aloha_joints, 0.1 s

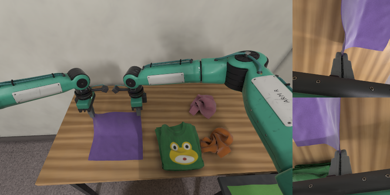R joints 89 12 -105 86 94 -79 -17, 568 11 876, -9 -6 -99, 100 0 -9, 2. L joints 83 46 -97 100 87 -82 -36, 570 241 875, -9 -1 -100, -100 0 9, 2. Torso joints 638. Base. Head -3 46. Camera 137 -3 1430, 69 -4 -72, -5 -100 0
[1.444, 0.809, -1.691, 1.745, 1.518, -1.424, -0.629, 0.02, 1.554, 0.212, -1.841, 1.501, 1.644, -1.375, -0.300, 0.02, 0.638, 0.000, 0.000, 0.000, -0.053, 0.798]

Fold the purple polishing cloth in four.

[1.443, 0.839, -1.694, 1.812, 1.473, -1.402, -0.586, 0.00, 1.565, 0.222, -1.852, 1.566, 1.600, -1.356, -0.238, 0.00, 0.638, 0.000, 0.000, 0.000, -0.054, 0.798]
